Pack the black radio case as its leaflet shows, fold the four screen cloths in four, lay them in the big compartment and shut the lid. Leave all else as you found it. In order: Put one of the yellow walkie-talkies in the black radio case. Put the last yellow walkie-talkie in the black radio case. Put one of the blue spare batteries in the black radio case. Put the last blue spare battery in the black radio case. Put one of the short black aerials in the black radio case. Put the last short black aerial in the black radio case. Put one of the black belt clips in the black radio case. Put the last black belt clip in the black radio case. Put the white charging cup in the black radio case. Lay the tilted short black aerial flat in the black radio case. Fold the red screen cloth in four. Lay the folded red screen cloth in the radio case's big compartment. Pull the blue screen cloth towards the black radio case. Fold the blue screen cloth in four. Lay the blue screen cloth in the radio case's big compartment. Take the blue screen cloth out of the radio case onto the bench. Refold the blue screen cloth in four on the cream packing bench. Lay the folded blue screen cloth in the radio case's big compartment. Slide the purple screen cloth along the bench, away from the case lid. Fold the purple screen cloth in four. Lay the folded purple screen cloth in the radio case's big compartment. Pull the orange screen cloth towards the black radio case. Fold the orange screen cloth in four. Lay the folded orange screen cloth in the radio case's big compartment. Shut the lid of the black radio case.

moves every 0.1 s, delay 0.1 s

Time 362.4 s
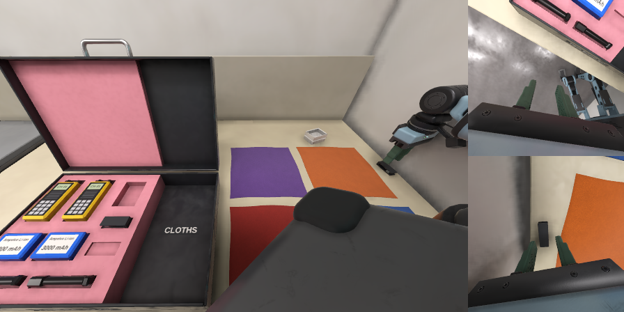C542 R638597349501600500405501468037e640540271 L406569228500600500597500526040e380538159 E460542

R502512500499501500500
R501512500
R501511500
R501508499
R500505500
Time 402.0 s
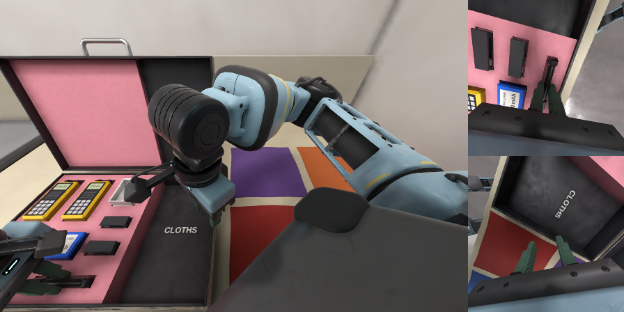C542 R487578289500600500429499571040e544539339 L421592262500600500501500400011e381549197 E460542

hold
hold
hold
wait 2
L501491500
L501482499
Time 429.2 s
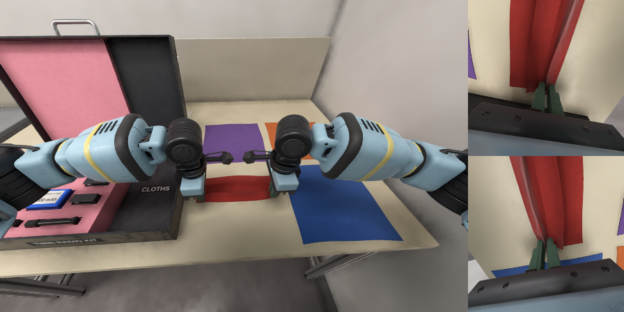C545 R529604312500600500493500600006e603554286 L476606309501600500507500400007e401554288 E500545

R501495501 L499494501
R500489502 L500488502
R500484502 L500484502
R500481503 L500481503
R500481504 L500480504
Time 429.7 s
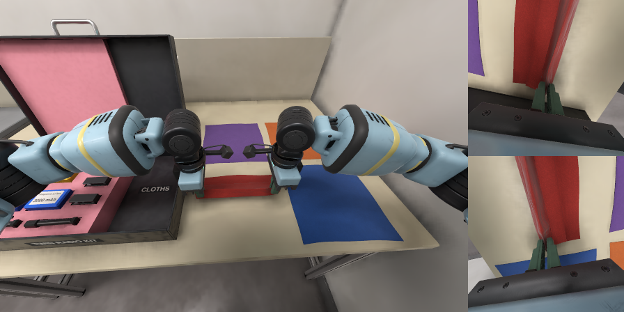C545 R529598313500600500494500600006e602551287 L476599310501600500507500400007e402551288 E500545

R499482506 L500481506499500501500
R499482507 L499482507
R499482508 L499482508
R499483509 L500483508
R500485508 L500484508
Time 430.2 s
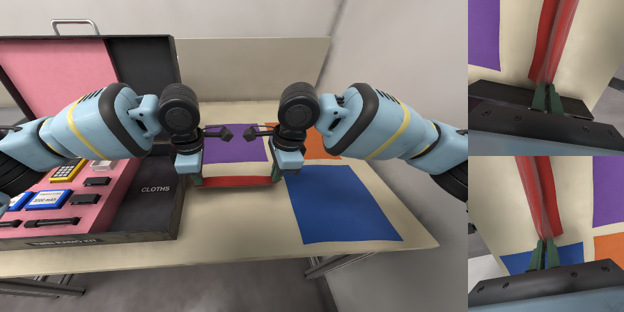C545 R529588317500600499493500600006e600547288 L476589313500600499507499400007e404546289 E500545

R500486508 L500485507
R499489506 L500489505
R499493504 L500492504
R500496502
L500498501
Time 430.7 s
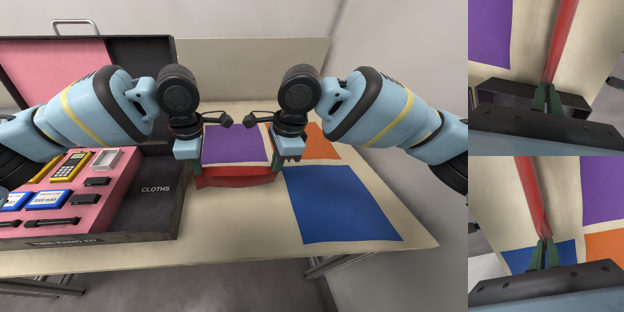C545 R529583320500600499493501600006e598544289 L476584316500600499507499400007e405543290 E500545

L500500500
hold
hold
hold
hold
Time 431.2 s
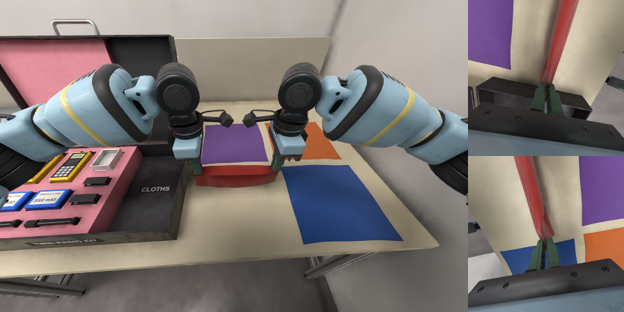C545 R529583320500600500493500600006e598544289 L476584316500600499507499400007e405543290 E500545

hold
hold
hold
hold
hold
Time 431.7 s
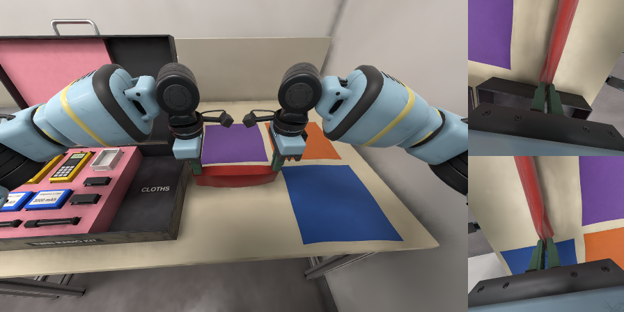C545 R529583320500600500493500600006e598544289 L476584316500600499507499400007e405543290 E500545

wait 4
R500502497 L500502497
R500505493 L500504494
R501507490 L501507490501501500500
R501508488 L501508488e495501498
R501509487e506501497 L501509487
R501510487500500499500 L501510487
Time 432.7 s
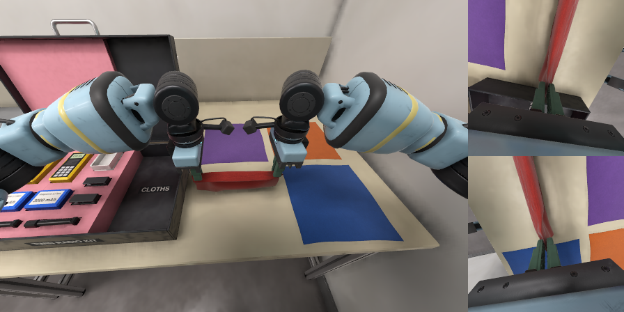C545 R529585316500600500493500600006e600546288 L476586312500600500506500400007e403544289 E500545

R501510487 L502511487
R501511486 L501511487
R501511487 L501512487
R501511487 L501512487
R501511487 L500512487
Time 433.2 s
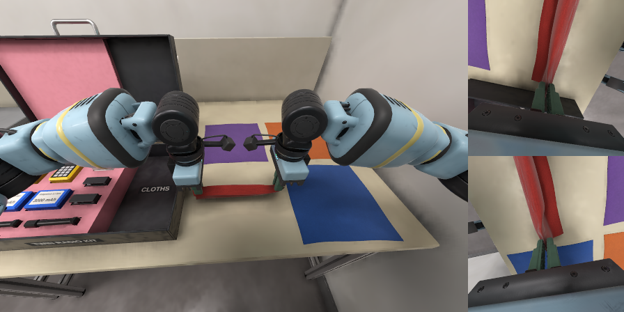C545 R530592308501600500493500600006e603549286 L477593304500600500506500400007e402548288 E500545

R501511487 L500512487
R500511487 L501511487500500499500
R501511487 L501510487
R501510486 L501510486
R501509485 L501510486
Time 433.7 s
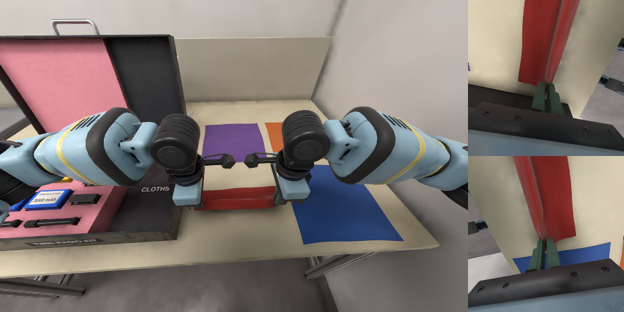C545 R530598301501600500493500600006e605552285 L477599297500600500506500400007e400552287 E500545

R501509485 L501510486
R501509486 L501510486
R501508487 L501509487
R501507488500500501500 L501507488
R500506491 L501506490
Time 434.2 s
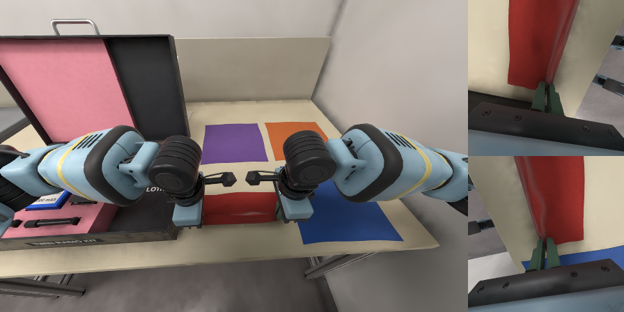C545 R531603293501600500493500600006e607555283 L478604290500600500506500400007e400555287 E500545

R500504494 L500505493
R500502497
hold
hold
hold
R500501499 L500501500
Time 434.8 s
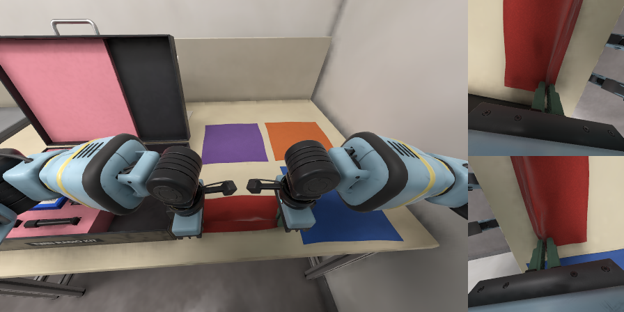C545 R531604291500600500493500600006e608556283 L478605287500600500506500400007e400556287 E500545

hold
R500501500 L500501500
R500501500500500500510 L500501500500500500510
R500501498 L500502498
R501501496500500500509 L501501496500500500513
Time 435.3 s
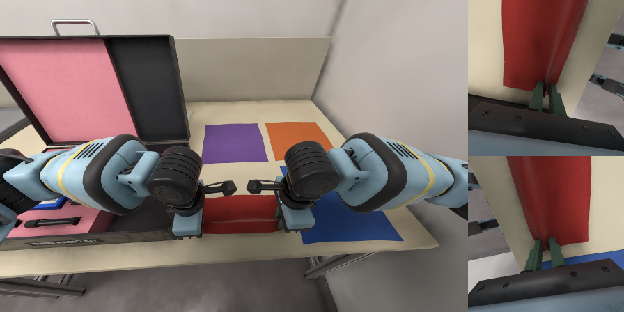C545 R531605290500600500493500600016e608556283 L478606287501600500506500400017e400556287 E500545

R501500495 L501501495
R500500495500500500509 L500501495500500500509
R500500495 L500501494
R500501495500500500509 L500501494500500500509
R500501495 L501501494
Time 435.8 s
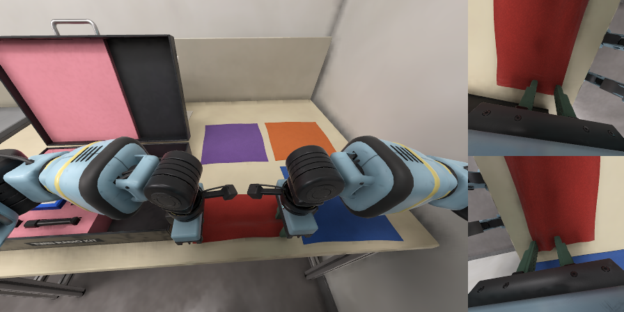C545 R531605288500600500493500600043e608557282 L478606284500600501506501400043e401556287 E500545

R500501495500500500508 L501501495500500500508
R501502495 L500501495
R501502495 L500501495
L500501496
hold
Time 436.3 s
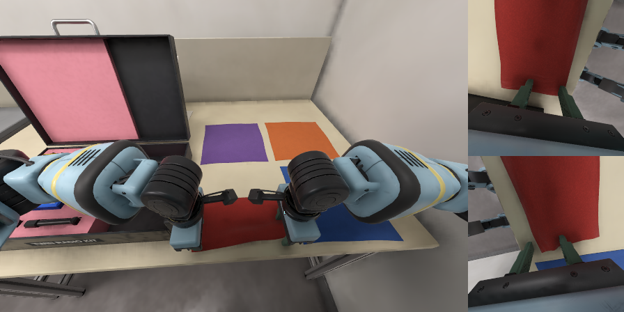C545 R531605286500600501493499600051e608557282 L478606282500600501506501400051e401557287 E500545

hold
hold
R500499500 L500494500
R500496500 L501487500499500501500
R500492500499500500500 L502483501499497501500
R500490500 L503483501499494500500
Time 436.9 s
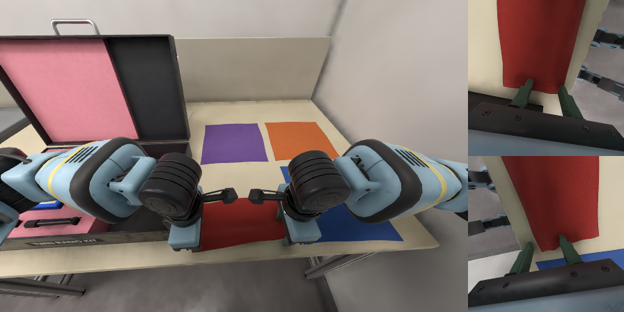C545 R531604285500600500493500600051e608556282 L478602282500600500507500400051e402554288 E500545

R500489501 L506488502500490500500
R500489502499500500503 L508493504500486500500
R502491503 L509496505500484500500
R503493505500500500503 L509497505500483500500
R504494507 L509497504500483500500
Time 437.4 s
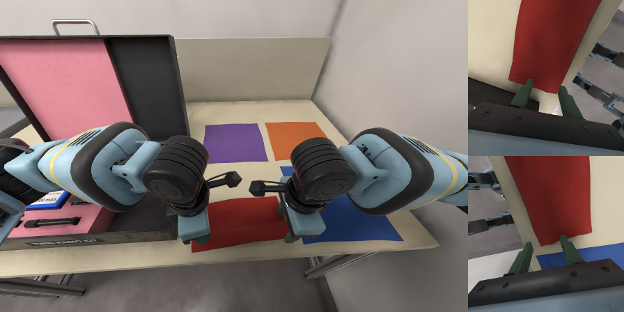C545 R532598286500600499493501600057e609553282 L482597284500600499530500405051e406552290 E500545

R505495509500500500503 L509497504500484500500
R505496510 L509497504500484500500
R506497510500500500504 L510497505500484500500
R506497510 L510497505500483500500
R506497510500500500503 L509497504500483499500e508495503
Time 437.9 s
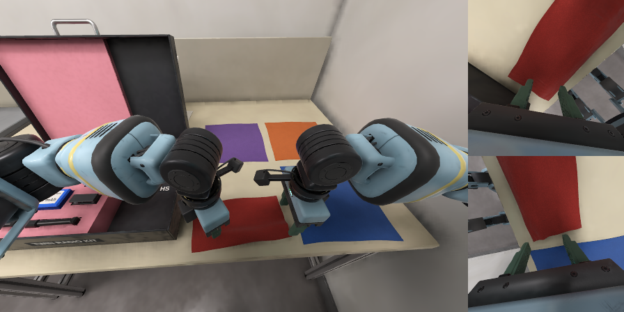C545 R535596291500600499493501600064e611552281 L487595286499600499558500418051e412552292 E500545

R505497510 L509497504500484499500
R505496510500500499504 L509496504500484500500
R506496510 L509496505500484500500
R506497510500500500504 L509497505500484500500
R506498511 L509497504500483500500
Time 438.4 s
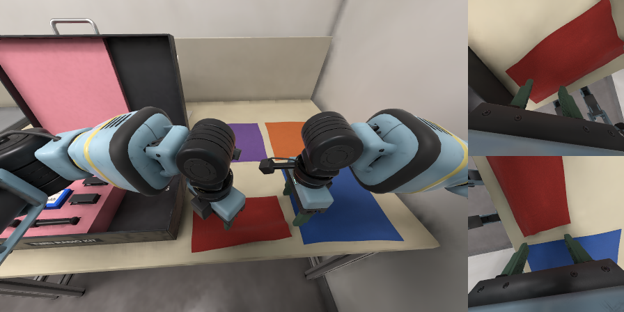C545 R537594297501600499493501600075e612551280 L492593289500600499580500440051e416550293 E500545

R505497510500500500503 L510497504500483500500
R505497510 L509497505500484500500
R506497510501500500504 L509497505500484500500
R506497511 L509497504501484500500
R506497510500500500504 L509497504501484500500
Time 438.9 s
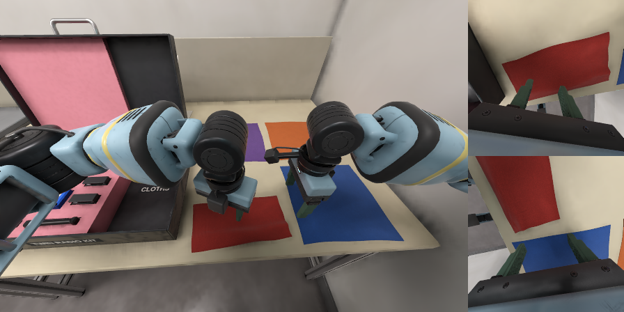C545 R541592302500600499493501600082e614550279 L497592291499600499595500468051e422549295 E500545

R505497510 L509497505500484500500
R505497510e502494499 L509497504500484500500
R505497510 L509497504500485500500
R505497508500500500504 L507497504500486499500
R504498506 L506498503500489499500
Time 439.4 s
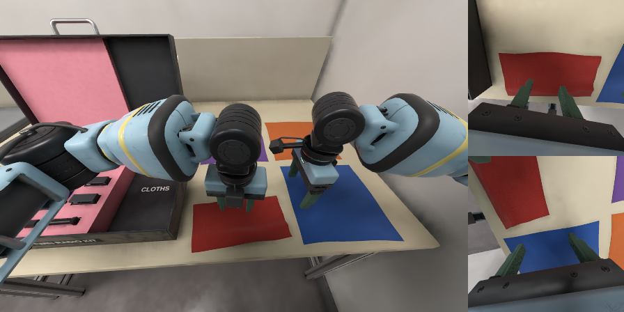C545 R543591308500600499493501600090e614548279 L502590293499600499600501497051e426548296 E500545

R502498505 L504499501500493500500
hold
L501500501500499500500
R500500500 L500500501
L500500500
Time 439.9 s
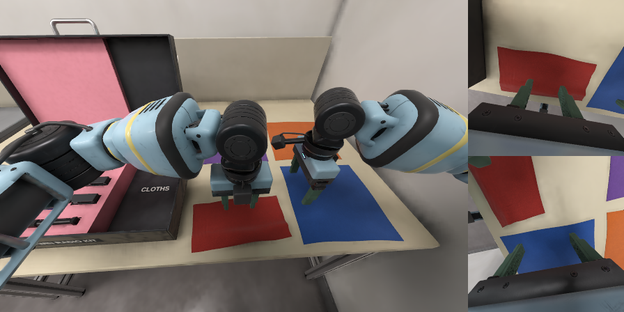C545 R544590309500600499493501600090e614548279 L503590294500600499600500507051e427548296 E500545

L500501499
L500505499
L500510499500499500500
L500515498500498500500
L500519497500497500500
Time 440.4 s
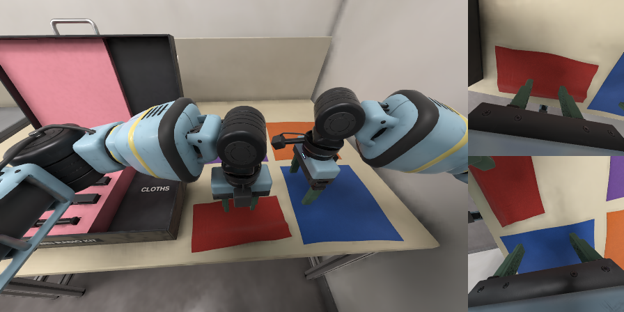C545 R544590309500600499493501600090e614548279 L503594293500600499600500508051e427550295 E500545

L500521497501497500500e498509499
L500521497501497500500e498508499
L500516497
L500510498500499499500
L500505499
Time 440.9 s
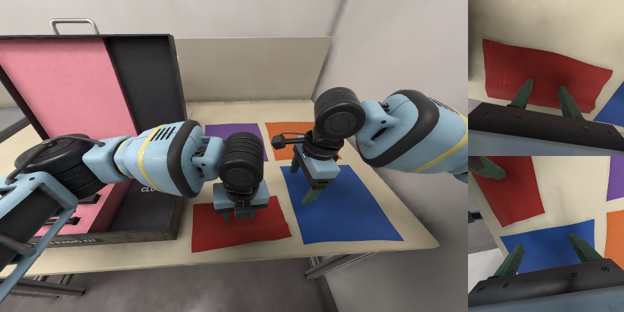C545 R544590309500600499493501600090e614548279 L503603292500600500599500512051e426555295 E500545

hold
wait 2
L500501500
L500502500
L500503500
L500503501
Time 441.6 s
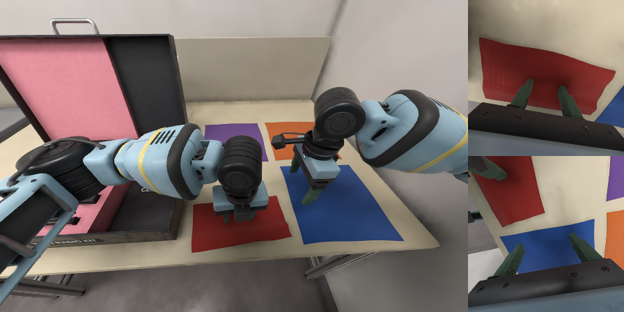C545 R544590309500600499493501600090e614548279 L503604292500600500599500512051e426555295 E500545

L500503501
L500503500
L500503500
L500503500
L500503500
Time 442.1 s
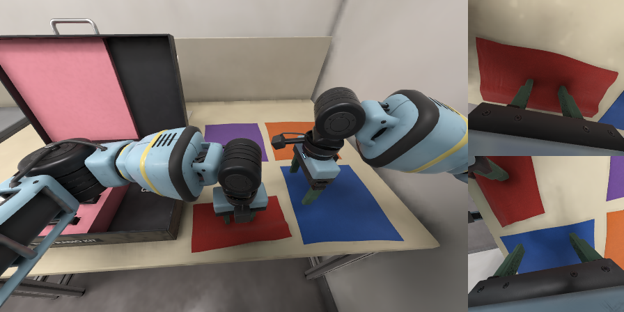C545 R544590309500600499493501600090e614548279 L503605292500600500599500512051e426556295 E500545

L500503500
L500504500500500500492
hold
hold
L500503500
